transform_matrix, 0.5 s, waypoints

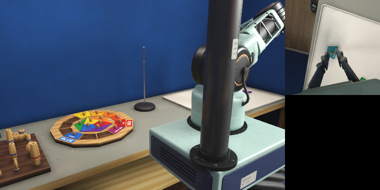R 400 -519 77, 0 2 -100, 86 51 1, 29. Base. Camera -356 468 448, 81 -51 -30, -54 -84 -2
matrix: -0.515 0.857 0.003 0.400 0.857 0.515 0.019 -0.519 0.015 0.012 -1.000 0.077; gripper: 0.029
base: 0.000 0.000 0.000

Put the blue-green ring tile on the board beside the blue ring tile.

matrix: -0.485 0.875 0.001 0.399 0.875 0.484 0.007 -0.531 0.005 0.004 -1.000 0.063
